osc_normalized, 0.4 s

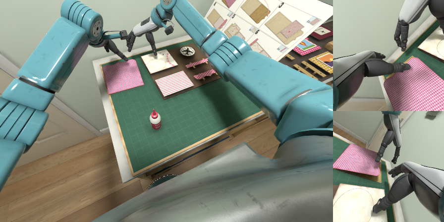R 702 -145 70, 6 12 -99, 49 86 14, 96, tips 15 -12 123, 21 105 124, 4 106 126. L 686 -7 76, 0 0 -100, -100 7 0, 79, tips 69 -32 116, 24 -127 113, 4 -125 122. Base. Camera 180 -28 428, 46 -21 -86, -41 -91 0

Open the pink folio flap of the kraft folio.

[0.000, 0.000, 0.000, 0.000, 0.000, 0.000, -1.00, 0.000, 0.000, 0.000, 0.000, 0.000, 0.000, 0.000, 0.000, 0.000, 0.000, 0.000, 0.000, 0.000, 0.000, 0.000, 0.40, -0.106, -0.183, -0.116, 0.000, 0.001, 0.000, -0.001, -0.076, -0.069, 0.000, 0.000, 0.000]
